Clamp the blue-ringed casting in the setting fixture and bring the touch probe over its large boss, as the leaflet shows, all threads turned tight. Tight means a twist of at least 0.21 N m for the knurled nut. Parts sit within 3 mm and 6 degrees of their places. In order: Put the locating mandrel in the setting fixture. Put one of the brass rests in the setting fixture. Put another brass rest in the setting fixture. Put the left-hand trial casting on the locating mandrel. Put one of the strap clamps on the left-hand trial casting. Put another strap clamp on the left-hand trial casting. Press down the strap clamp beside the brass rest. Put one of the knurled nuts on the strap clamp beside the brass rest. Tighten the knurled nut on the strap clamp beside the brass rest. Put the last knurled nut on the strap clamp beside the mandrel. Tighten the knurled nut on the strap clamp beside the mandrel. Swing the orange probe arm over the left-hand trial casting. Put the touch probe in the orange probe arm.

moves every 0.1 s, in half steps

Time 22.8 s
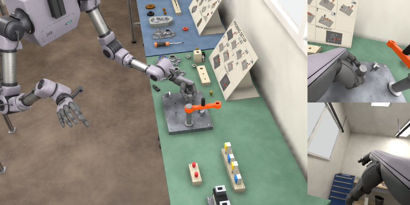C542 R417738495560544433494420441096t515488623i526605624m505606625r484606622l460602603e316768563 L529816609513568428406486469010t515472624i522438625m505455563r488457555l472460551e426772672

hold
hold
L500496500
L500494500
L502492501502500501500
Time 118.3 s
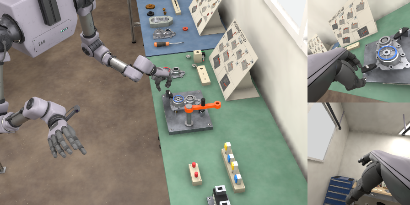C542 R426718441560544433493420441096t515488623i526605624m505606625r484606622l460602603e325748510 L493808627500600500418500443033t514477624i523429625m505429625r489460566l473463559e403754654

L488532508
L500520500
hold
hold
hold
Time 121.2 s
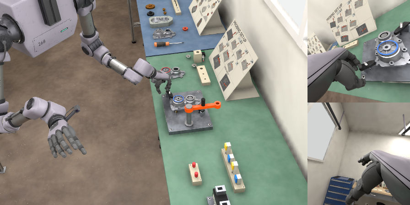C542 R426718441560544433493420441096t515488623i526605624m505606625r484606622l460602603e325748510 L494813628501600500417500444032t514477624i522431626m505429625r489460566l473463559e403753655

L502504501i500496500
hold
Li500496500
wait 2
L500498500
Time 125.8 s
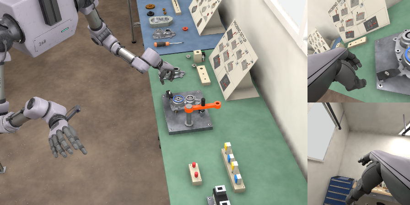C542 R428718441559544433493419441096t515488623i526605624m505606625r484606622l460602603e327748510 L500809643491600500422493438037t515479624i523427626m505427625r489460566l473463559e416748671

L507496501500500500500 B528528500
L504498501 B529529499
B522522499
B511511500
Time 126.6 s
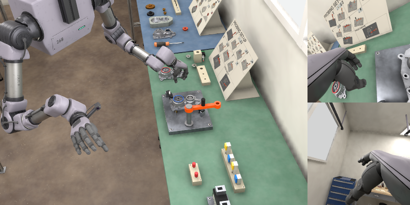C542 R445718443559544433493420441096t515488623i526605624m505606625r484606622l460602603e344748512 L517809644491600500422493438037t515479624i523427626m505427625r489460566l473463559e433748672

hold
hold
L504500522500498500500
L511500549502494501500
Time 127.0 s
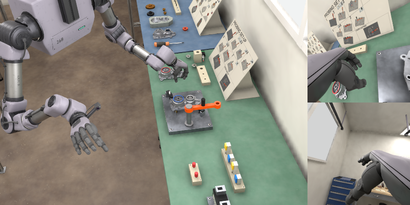C542 R445717443560544433493419441096t515488623i526605624m505606625r484606622l460602603e344748512 L518809648491600500423493437037t515479624i523427626m505427625r489460566l473463559e433747674

L516500580502490501500
L520500599500488503500
L522502612502486504500
L524502619502484504500
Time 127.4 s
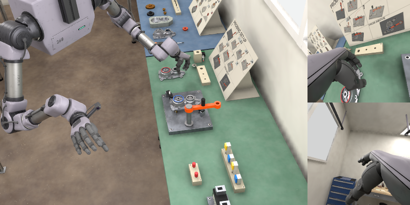C542 R445718443560544433493420441096t515488623i526605624m505606625r484606622l460602603e344748512 L522809670489599500430492429037t515479624i523427626m505427625r489460566l473463559e441734691

L524504619502482501500
L523506620501482498500
L523510620501480496500
L522514618504478493500
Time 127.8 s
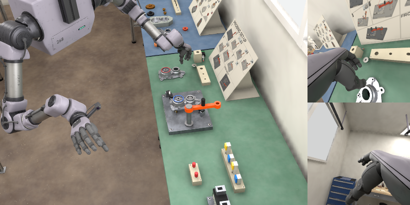C542 R445718443560544433493420441096t515488623i526605624m505606625r484606622l460602603e344748512 L528811696490600499441493420037t515479624i523427626m505427625r489460566l473463559e450720702

L522520618504476490500
L521522613504476490500
L519520606504478490500
L515518590502482491500
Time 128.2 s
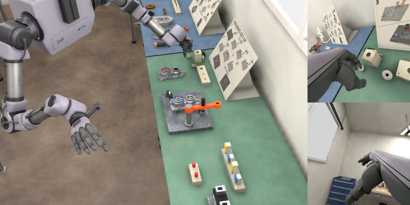C542 R445718443560544433493420441096t515488623i526605624m505606625r484606622l460602603e344748512 L532816720497600499455498411037t515479624i523427626m505427625r489460566l473463559e453720700

L510514564502488494500
L506510539503492497500
L503506518
L500502506501498498500
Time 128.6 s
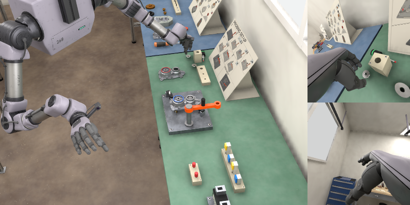C542 R445718443559544433493419441096t515488623i526605624m505606625r484606622l460602603e344748512 L534817728499600500460499409037t515479624i523427626m505427625r489460566l473463559e455723697

hold
hold
hold
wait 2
L500502497
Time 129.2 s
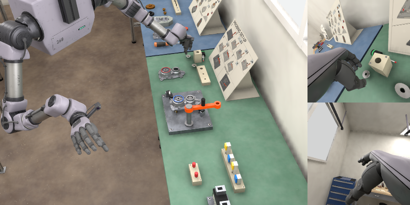C542 R445718443560544433493420441096t515488623i526605624m505606625r484606622l460602603e344748512 L534817728500600500460500408037t515479624i523427626m505427625r489460566l473463559e455723697

hold
L500500500
hold
hold
L505518507
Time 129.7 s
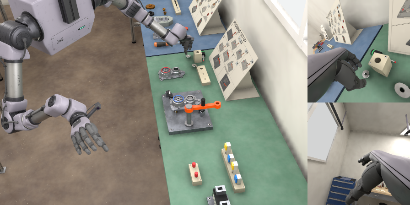C542 R445718443560544433493420441096t515488623i526605624m505606625r484606622l460602603e344748512 L534817728500600500460500408037t515479624i523427626m505427625r489460566l473463559e455723697

L508534515
L508542512
L505540510
L502534504
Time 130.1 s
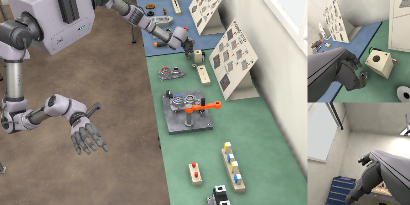C542 R445718443559544433493419441096t515488623i526605624m505606625r484606622l460602603e344748512 L535825730500600500460499408037t515479624i523427626m505427625r489460566l473463559e459731687

L500528500
L500514500
hold
L500500500
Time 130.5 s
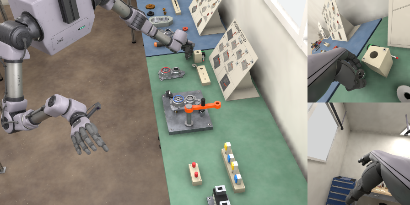C542 R445718443559544433493419441096t515488623i526605624m505606625r484606622l460602603e344748512 L535829730500600500460500408037t515479624i523427626m505427625r489460566l473463559e462734681

hold
Lt500499500i500503500m500502500
Lt500495500i499506500m500505500
Lm500505500
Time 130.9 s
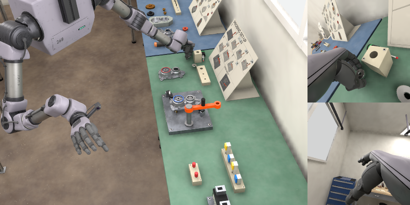C542 R445718443560544433493420441096t515488623i526605624m505606625r484606622l460602603e344748512 L535829730500600500460500408034t515478624i523430626m505429625r489460566l473463559e462734681

Lt500495500i499506500m500505500
Lt500496500i499506500m500505500
Lt500496500i499506500m500505500
Lt500501500i500501500m500505500
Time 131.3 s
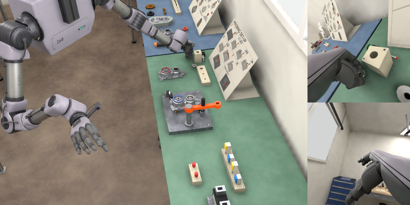C542 R445718443560544433493420441096t515488623i526605624m505606625r484606622l460602603e344748512 L535829730500600500460500408025t515476625i522435626m505436626r489460566l473463559e462734681

Lt500495499i500504499m500502499
Lt501486497i499507498m500504498r500500498l500499498
Lt501483495i499508497m500505497r500500497l500500497
Lt501484496
Li499510497m500507497r500500497l500500498
Lr500500497l500500498
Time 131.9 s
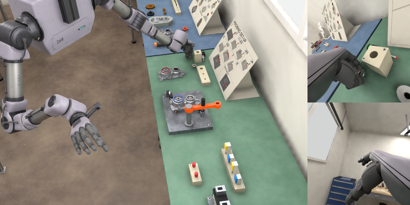C542 R445718443559544433493420441096t515488623i526605624m505606625r484606622l460602603e344748512 L535829730500600500460500408022t515473624i522436625m505436625r489460562l473463556e462734681

Ll500500498
Lt502485496m500507498r500500497l500500498
L502496501
L500476500r500499497l500499498
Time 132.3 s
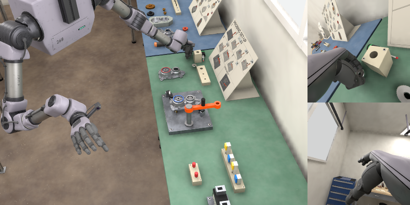C542 R445718443559544433493419441096t515488623i526605624m505606625r484606622l460602603e344748512 L535829730500600500460500408022t515473624i522436626m505436625r489460559l473462554e462734681

L498456493500504500500
L487454460499514507500t502484495l500499498
L476460421498522511500t502482495i499511497m500508497r500499499
L468466393495528515500t503480494i499512496m500509496l500499499
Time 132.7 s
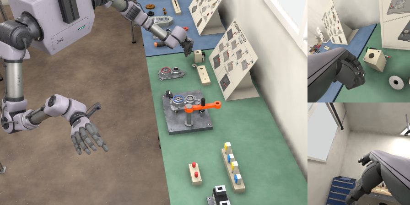C542 R445718443560544433493420441096t515488623i526605624m505606625r484606622l460602603e344748512 L533820722496600500452499412022t515473624i522436626m505436625r488459557l473461552e454725696

L465468388495532515500t503479494m500510496r500499499l500499499
L466470383495534512500r500499499l500499499
L465472385494532510500
L463474381495530509500
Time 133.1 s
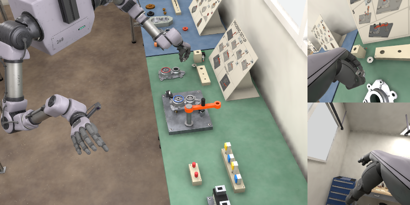C542 R445718443560544433493419441096t515488623i526605624m505606625r484606622l460602603e344748512 L525813697488599500433492426021t515473624i522437626m505437625r488458556l472460551e449717704

L463476383496526505500
L462478382496524502500
L462480382496522499500
L465482382498520496500
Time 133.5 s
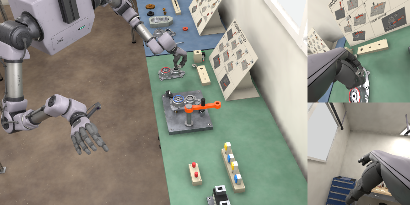C542 R445718443559544433493419441096t515488623i526605624m505606625r484606622l460602603e344748512 L517808672487599500421490440021t516473624i522437626m505437625r488457556l472460551e441724701

L463484383498518493500
L463486381498514493500
L463490383498510493500
L463490383498506490500
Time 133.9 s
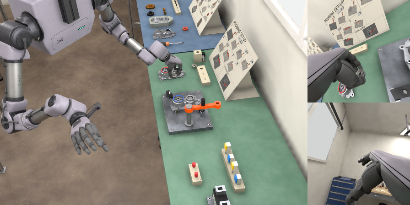C542 R445718443559544433493419441096t515488623i526605624m505606625r484606622l460602603e344748512 L509805647493600501414494449021t516473624i522437626m505437625r488457556l472460551e425743682

L462492388499504489500
L471496408499504492500
L480502432500502494500
L489510464
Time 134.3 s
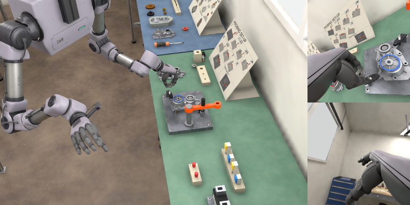C542 R445718443559544433493419441096t515488623i526605624m505606625r484606622l460602603e344748512 L503804626499600501413500451021t516473624i522437626m505437625r488457556l472460551e411752656

L495516488498500499500
L500512500
hold
L500500500
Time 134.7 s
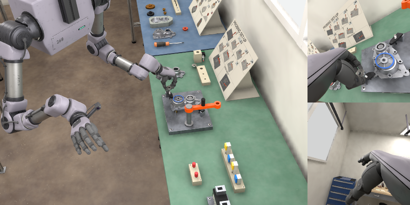C542 R445718443559544433493420441096t515488623i526605624m505606625r484606622l460602603e344748512 L502806625500600500413500451021t516473624i522437626m505437625r488457556l472460551e410753654

hold
hold
hold
L500502500
L502506501
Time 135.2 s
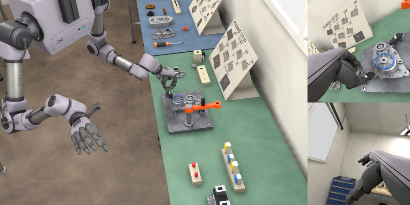C542 R445718443560544433493420441096t515488623i526605624m505606625r484606622l460602603e344748512 L502806625500600500413500451021t516473624i522437626m505437625r488457556l472460551e410753654

L502508501498500499500
L502510501
L500510500
L500508500499500502500
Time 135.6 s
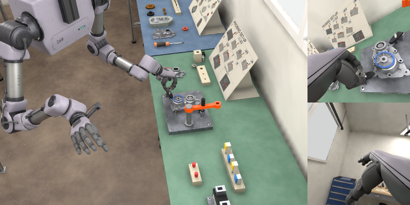C542 R445718443559544433493420441096t515488623i526605624m505606625r484606622l460602603e344748512 L503808625500600500413500451021t516473624i522437626m505437625r488457556l472460551e410752655

L500506500
L502506501
L500506500
L500508500
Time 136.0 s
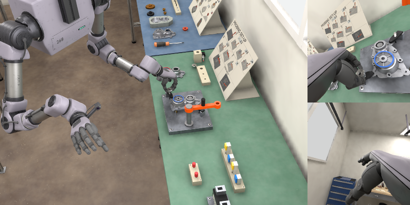C542 R445718443559544433493419441096t515488623i526605624m505606625r484606622l460602603e344748512 L503810625500600499413499451021t516473624i522437626m505437625r488457556l472460551e411753655

L500510500
L500508500t501479494m500508497
L500508500
L500508500
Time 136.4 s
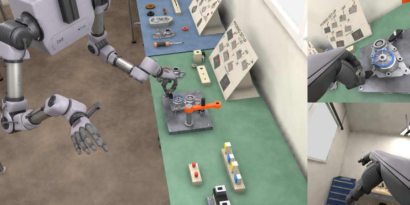C542 R445718443559544433493419441096t515488623i526605624m505606625r484606622l460602603e344748512 L503811625500600499413499451021t515473624i522437626m505437625r488457556l472460551e411753655

L500506500
L499504502
L499500502
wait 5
L499500502500540500500
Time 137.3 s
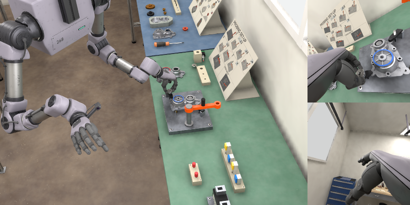C542 R445718443560544433493420441096t515488623i526605624m505606625r484606622l460602603e344748512 L503812625500600499413499451021t515473624i522437625m505437625r488457556l472460551e411753654

L497500500500578497500
L499500502500592497500
L497500500498594499500
L499500502498596499500
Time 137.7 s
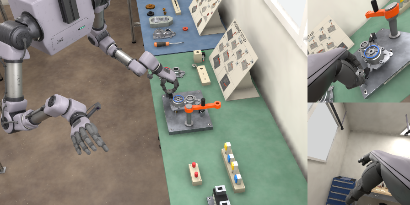C542 R445718443560544433493420441096t515488623i526605624m505606625r484606622l460602603e344748512 L502812625500600499401500511021t515473624i522436625m505436625r488457556l472460551e411746672

L499500502498596499500
L499500502500594500500
L499500502500594500500
L499502502499594502500
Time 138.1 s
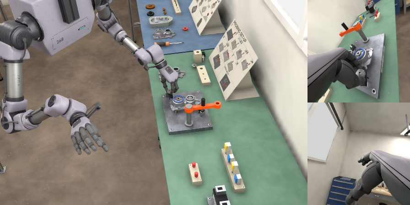C542 R445718443560544433493420441096t515488623i526605624m505606625r484606622l460602603e344748512 L502812624500600500431500573021t515473624i522436625m505436625r488457556l472460551e425737689

L497502503499594502500
L497502503499594502500
L497502503499594502500
L497500503499594502500
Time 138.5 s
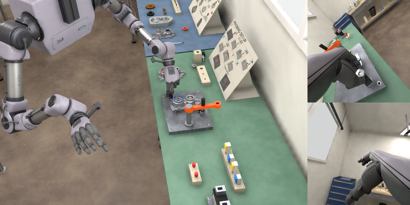C542 R445718443559544433493419441096t515488623i526605624m505606625r484606622l460602603e344748512 L502812625501600500493500600021t515472624i522436625m505436625r488457556l472460551e445729695

L499500502499588502500
L499500502499554502500
Lt503479494m500510496
Lt503482495i499511497m500509497
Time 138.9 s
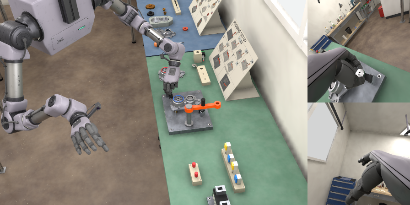C542 R445718443559544433493419441096t515488623i526605624m505606625r484606622l460602603e344748512 L502812625500600499535501594021t514472624i522436626m505436625r488457556l472460551e452732690

Lt503485496i499509498m500507497
Lt502488497i499507498m500506498
Lt500496499i500503499m500502499
Lt499500500i500500499m500499500
Lt500501500i500499500
Lm500499500
Lt500501500i500499500
Lt500503500i500497500m500497500
Lt500506500i501493500m500493500r500501503l500501502
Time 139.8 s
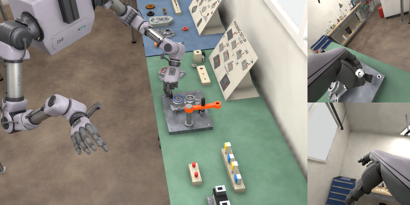C542 R445718443560544433493420441096t515488623i526605624m505606625r484606622l460602603e344748512 L502812625500600499535501594027t514475625i522433626m505433626r488457556l472460551e453732690

Li501493500m500492499r500502506l501502505
Lm500495500r500502508l501502507
Lt501501500m500499500l500501505
Lr500500504l500500504
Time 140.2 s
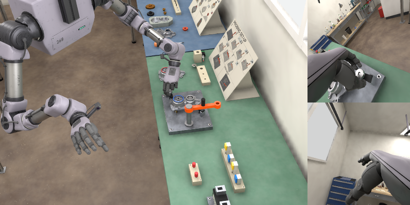C542 R445718443560544433493420441096t515488623i526605624m505606625r484606622l460602603e344748512 L502812625500600499535501594039t515480624i523427626m505426626r489460563l473462557e453732690

L500500500500494500500
L500500500500462500500r500500502
L500502500501428498500
L499502502501410498500
